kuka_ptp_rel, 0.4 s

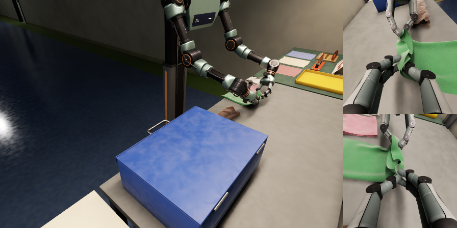R joints 22 -2 58 51 -73 -20, 566 -44 882, 17 77 -62, 96 0 27, 0, tips 0 -5 146, 12 3 147, -12 2 146. L joints 23 2 53 60 -75 -25, 566 67 883, 16 -81 -56, -96 1 -27, 0, tips 0 8 146, 12 -4 147, -12 -4 148. Torso joints 850. Base. Camera 925 -1147 1458, -58 62 -54, 73 69 0

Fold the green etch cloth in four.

R: PTP_REL {A1 0.20, A2 0.01, A3 -0.43, A4 0.06, A5 0.19, A6 -0.38}
L: PTP_REL {A1 0.31, A2 -0.01, A3 -0.58, A4 0.03, A5 0.10, A6 -0.18}
